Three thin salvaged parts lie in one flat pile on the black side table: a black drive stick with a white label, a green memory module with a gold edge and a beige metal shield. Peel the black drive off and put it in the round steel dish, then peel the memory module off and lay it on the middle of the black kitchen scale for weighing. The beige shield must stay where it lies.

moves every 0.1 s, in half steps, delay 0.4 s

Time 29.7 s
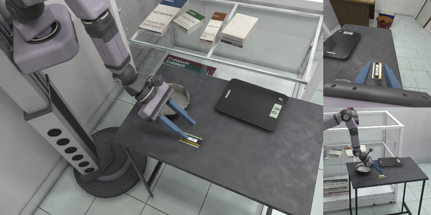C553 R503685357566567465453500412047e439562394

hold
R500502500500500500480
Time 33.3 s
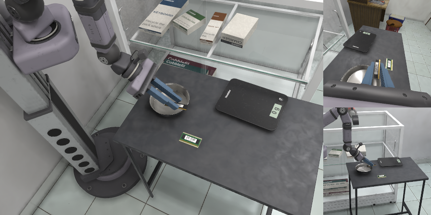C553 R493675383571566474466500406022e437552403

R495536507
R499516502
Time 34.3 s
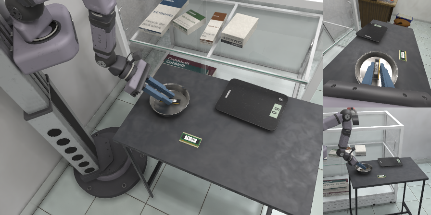C553 R488688396573566480473500404022e448567406

R500508500
R500508500
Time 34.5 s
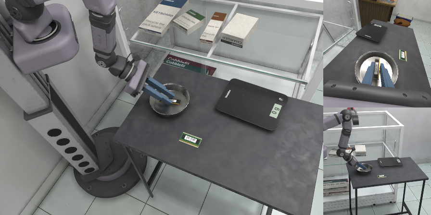C553 R488689396573566480473500404022e448567406

R500506500
R500500500
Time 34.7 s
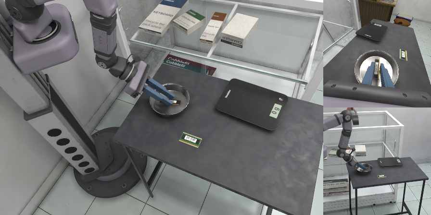C553 R488690396573566480473500404022e449568406

hold
hold
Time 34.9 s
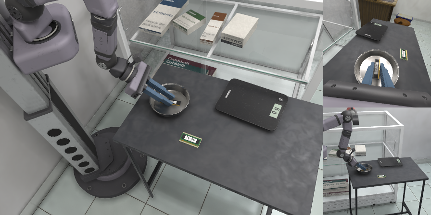C553 R488691396573566480473500404022e449569406

hold
hold
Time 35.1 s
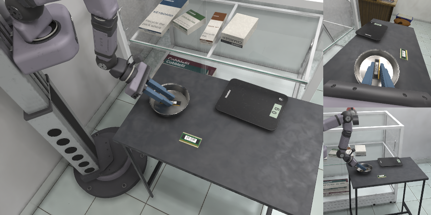C553 R488691396573565480473500404022e449570406

hold
R500500500500500500513
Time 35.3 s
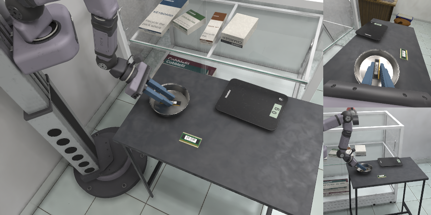C553 R488691396573566480473500404022e449570406

hold
hold
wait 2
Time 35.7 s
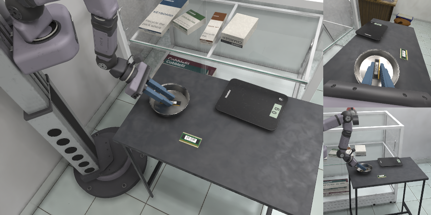C553 R488691396573566480473500404022e449570406

hold
R501486498
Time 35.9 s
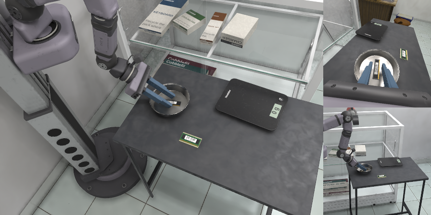C553 R488691396573566480473500404035e449570406

R502470494
R508454481500504500500
R515444464500506500500
R526448440499508497500
